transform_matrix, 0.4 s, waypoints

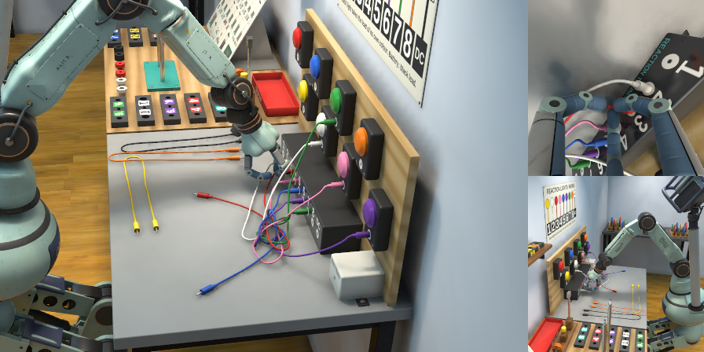R 571 62 32, 47 0 -88, 88 0 47, 10, tips 0 -23 133, 8 0 135, -8 0 136. Base. Camera 202 -1495 988, 18 84 -52, 98 -19 4
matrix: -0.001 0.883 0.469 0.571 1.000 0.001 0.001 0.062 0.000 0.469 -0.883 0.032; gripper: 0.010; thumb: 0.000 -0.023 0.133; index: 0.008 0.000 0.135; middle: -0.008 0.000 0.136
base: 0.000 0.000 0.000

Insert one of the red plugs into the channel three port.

matrix: -0.001 0.882 0.471 0.570 1.000 0.001 0.001 0.061 0.000 0.471 -0.882 0.034; gripper: 0.035; thumb: 0.000 -0.022 0.132; index: 0.025 0.015 0.130; middle: -0.024 0.015 0.129
